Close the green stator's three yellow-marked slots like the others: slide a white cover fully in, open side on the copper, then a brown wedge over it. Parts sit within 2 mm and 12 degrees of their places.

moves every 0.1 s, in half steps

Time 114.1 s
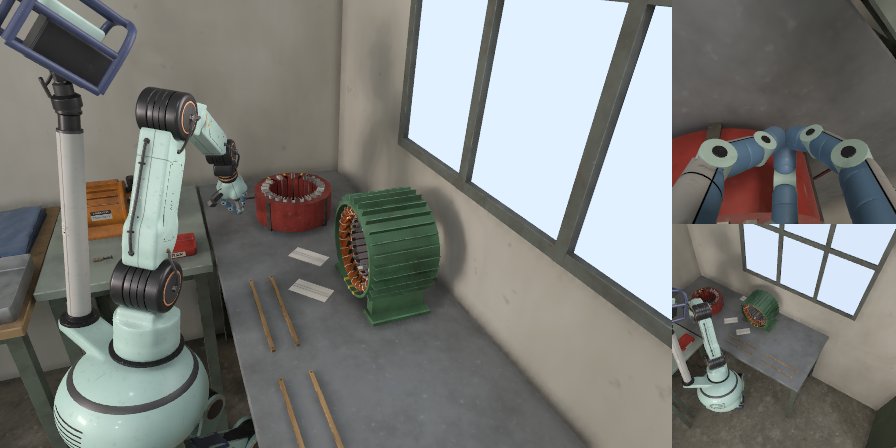C530 R422681590506593536452471583000t500493647i507504647m494505648e412574495

R437504585504504501500
R439504587504504501500
R446502592504504503500m505497497
R461504597504504503500
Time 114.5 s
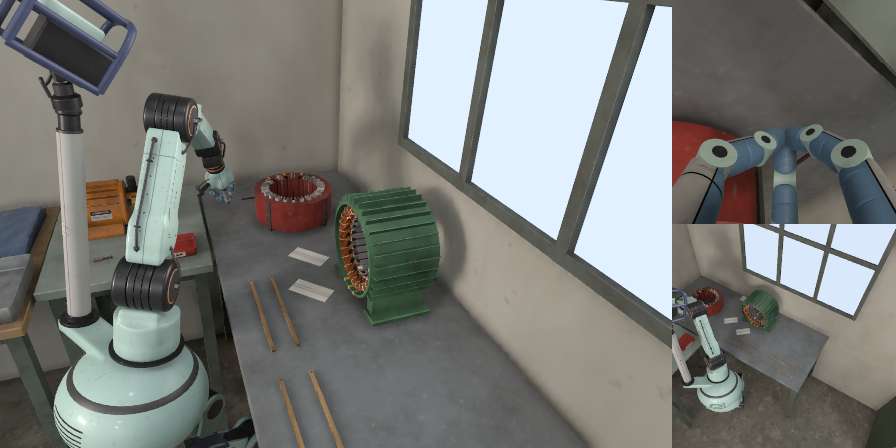C530 R409681609507593537455470584000t500493647i507504647m494505648e408581510

R481506600506504501500
R505506604506504501500
R523506601504504501500
R538508598504504499500
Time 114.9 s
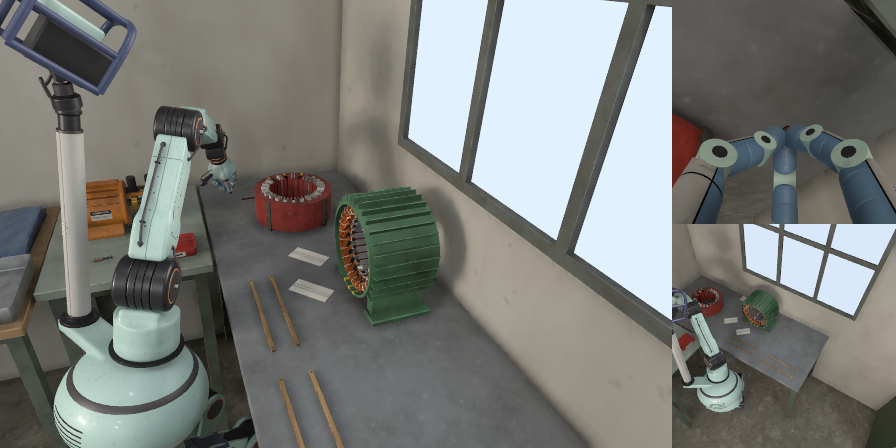C530 R408683631507592539458468585000t500493647i507504647m494505647e406593525

R545510595506504499500
R546514587506504501500
R546520575504504501500
R536520553
